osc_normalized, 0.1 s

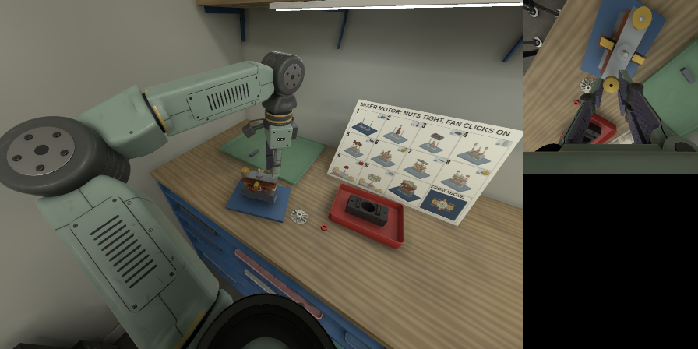R 635 -13 1022, 0 1 -100, 98 19 0, 22. Base. Head 3 42. Camera 239 4 1350, 74 4 -67, 5 -100 0

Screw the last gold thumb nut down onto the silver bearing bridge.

[0.000, 0.000, 0.000, 0.000, 0.000, 0.000, 0.78, 0.000, 0.000, 0.000, 0.000, 0.000]
